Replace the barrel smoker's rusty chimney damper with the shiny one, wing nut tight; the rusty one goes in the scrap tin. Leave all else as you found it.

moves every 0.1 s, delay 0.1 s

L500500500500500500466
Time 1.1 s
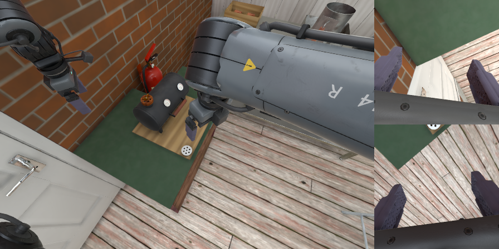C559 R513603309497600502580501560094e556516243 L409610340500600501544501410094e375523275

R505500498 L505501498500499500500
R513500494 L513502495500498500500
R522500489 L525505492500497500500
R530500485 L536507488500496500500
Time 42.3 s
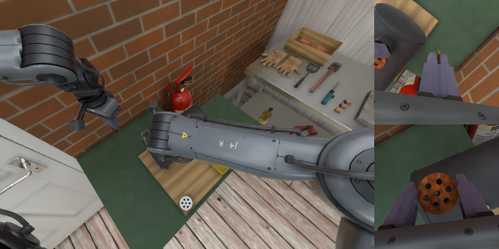C559 R471634323474581552589500546055e552546260 L437619320500600500406500535003e378527282

R535496498
R544499499500502500500
R549500499
R550500498500502500500e538493485
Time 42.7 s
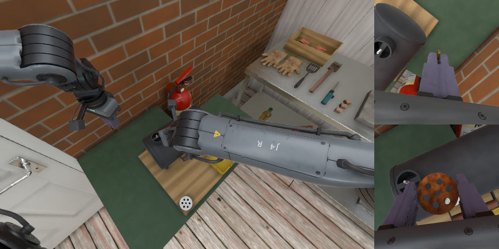C559 R492633323475582552590500543055e567544256 L437619320500600500406500535003e377527282

R551500498500502500500
R550503498500502500500
R550507498500502500500
R548512498500502500500
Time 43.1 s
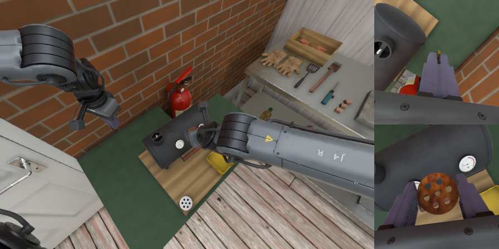C559 R515635322477581553592500540055e584543248 L437619320500600500406500535003e377527282

R546518498499502500500
R542525498499502499500e524513487
R538531499e520517490
R532538499501501500500e516522494
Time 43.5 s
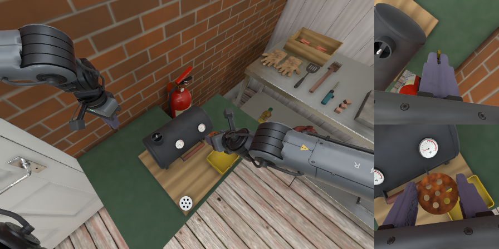C559 R533647321478582553592500538055e595549243 L437619320500600500406500535003e377527282

R526542499e513528497
R520544499e513537497
R516546499500501500500e510541498
R513545500e507541498
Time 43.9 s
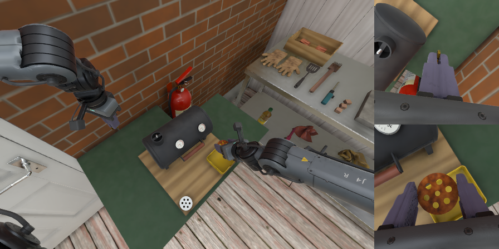C559 R541665321479582553593500537055e601564241 L437619320500600500406500535003e378527282

R510541500e505538497 Le500500500
R508531500
R505521499
R503510500
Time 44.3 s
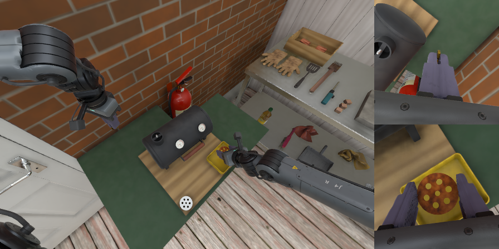C559 R544680321479582554593500537055e602577240 L437619320500600500406500535003e378527282

hold
R500499500
hold
hold
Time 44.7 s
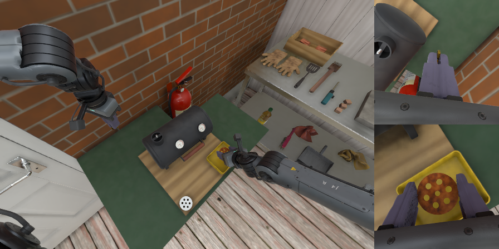C559 R545680321479582554593500537055e602577240 L437619320500600500406500535003e378527282

hold
R501507500
R502515500
R501521499e499519498
R501524499e499526496
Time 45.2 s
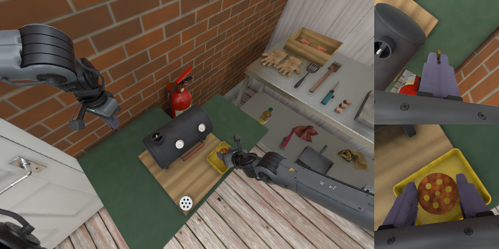C559 R545685321479582554593500537055e601582240 L437619320500600500406500535003e378527282

R501522499
R501516500
R500511501
R499509500500499500513
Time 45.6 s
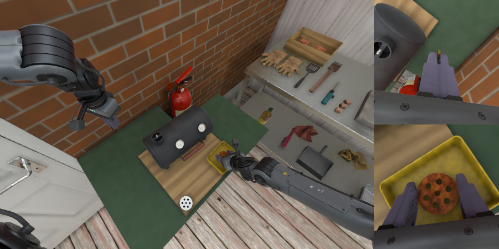C559 R545693321479582554593500537055e600589240 L437619320500600500406500535003e378527282

R500505500
hold
hold
hold
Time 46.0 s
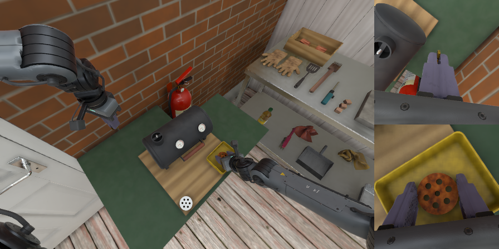C559 R545695321478582554593500538068e600590240 L437619320500600500406500535003e378527282

hold
hold
hold
R500491500
R499480499
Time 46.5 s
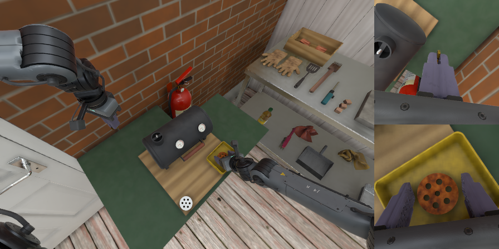C559 R545692321478582554593500538068e600589240 L437619320500600500406500535003e378527282

R497468497
R492463492
R482473480
R471488468499499500514
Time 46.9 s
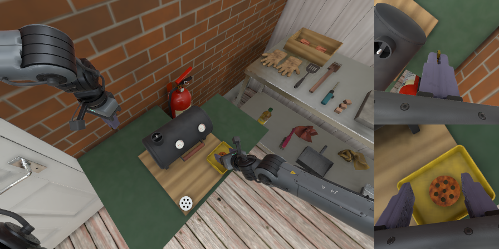C559 R541680316479582554593500538068e604581238 L437619320500600500406500535003e377527282

R465497462499498500500e498498502
R465500461499498500500
R465501461499498500500
R465501461499498500500
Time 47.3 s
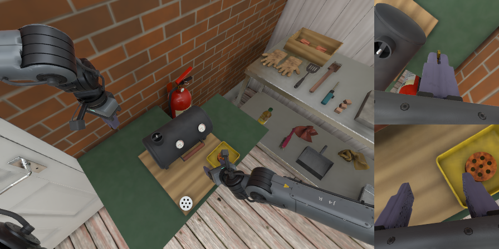C559 R526679299477582552592500540082e603581239 L437619320500600500406500535003e378527282

R465501462499498500500e488507510
R464501462499498500500
R465501461499498499500
R465501462499498499500 L500500500
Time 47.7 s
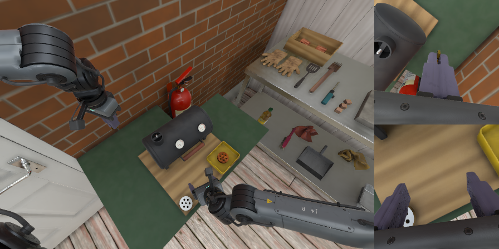C559 R510679281476583550590500543082e597586243 L437618320500600500406500535003e378527282

R467504465499498500500
R472508469
R483513480500499500500
R492515491
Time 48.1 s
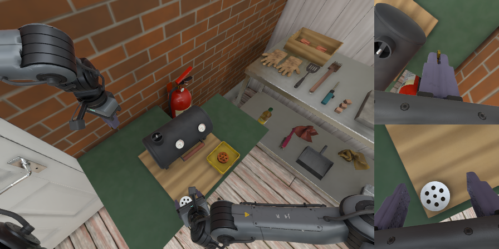C559 R499683268475583549589500545082e589594247 L437618320500600500406500535003e378527282

R499510498
hold
hold
R500500500
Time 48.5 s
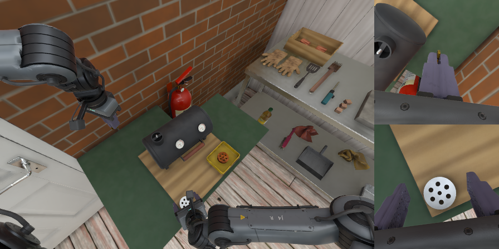C559 R498685268475583549589500545082e588595247 L437618320500600500406500535003e378527282

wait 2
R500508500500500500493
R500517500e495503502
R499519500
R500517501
